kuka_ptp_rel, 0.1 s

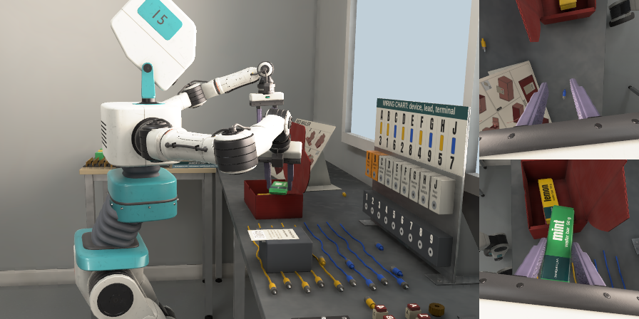R joints 95 73 -84 124 -77 62 -9, 432 -180 130, 28 51 -81, 87 -50 -1, 51. L joints 110 28 -88 55 -85 108 -74, 585 257 232, 6 2 -100, -97 22 -5, 45. Torso joints 312. Base. Camera -187 -1462 444, 35 92 -16, 94 -35 1

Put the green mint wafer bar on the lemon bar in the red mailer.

R: PTP_REL {A1 -0.78, A2 -4.69, A3 0.10, A4 -2.12, A5 -0.62, A6 -0.85, A7 -0.04}
R: GRIP(48.7)
L: PTP_REL {A1 -0.02, A2 -0.03, A3 -0.01, A4 -0.07, A5 -0.01, A6 -0.01, A7 -0.04}
